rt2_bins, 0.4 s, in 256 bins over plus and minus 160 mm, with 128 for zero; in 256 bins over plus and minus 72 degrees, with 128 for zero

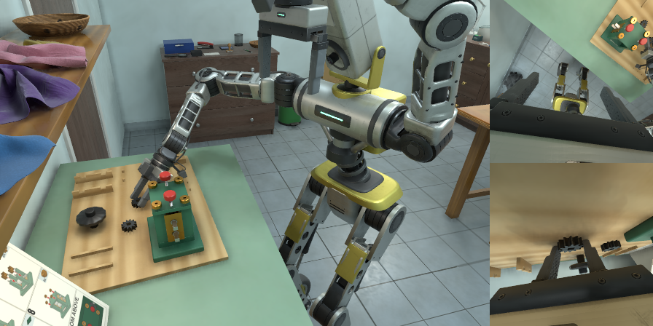R 548 -355 850, 70 2 -71, -3 100 0, 41. L 392 94 1305, 0 0 -100, 0 -100 0, 110. Base. Camera 830 507 1486, -54 -66 -51, -77 64 0

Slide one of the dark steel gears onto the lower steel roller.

0 119 137 153 161 138 110 184 128 128 128 128 128 128 0 128 128 128
